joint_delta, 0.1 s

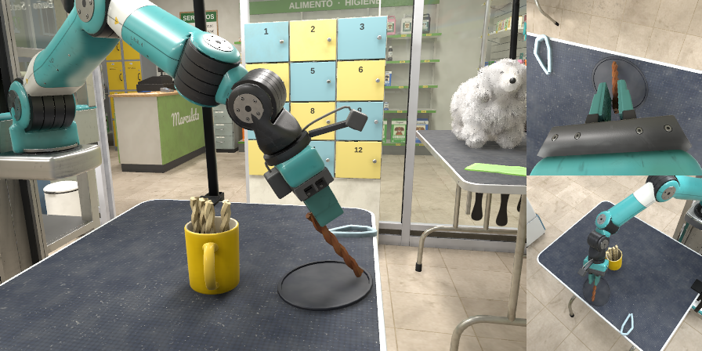R joints 27 57 68 -27 31 150, 852 -299 118, 47 20 -86, 38 -93 -1, 14. Torso joints 642. Camera 897 -882 308, -22 95 -23, 97 22 -2

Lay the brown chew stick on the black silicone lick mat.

R495506516556544467497
